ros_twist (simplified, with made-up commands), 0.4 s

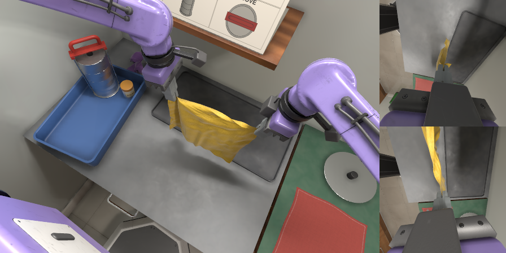R 526 -116 309, -3 17 -99, 99 15 -1, 2. L 487 130 310, 2 -17 -98, 99 15 -1, 2. Base. Camera 219 -79 798, 40 22 -89, 55 -84 4

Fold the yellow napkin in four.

right_twist: {linear: {x: 0.037, y: -0.005, z: -0.081}, angular: {x: 0.05, y: 0.00, z: -0.02}}
right_gripper: {position: 0.000}
left_twist: {linear: {x: 0.037, y: 0.007, z: -0.084}, angular: {x: -0.01, y: -0.02, z: 0.02}}
left_gripper: {position: 0.000}
cmd_vel: {linear: {x: 0.000, y: 0.000}, angular: {z: 0.000}}
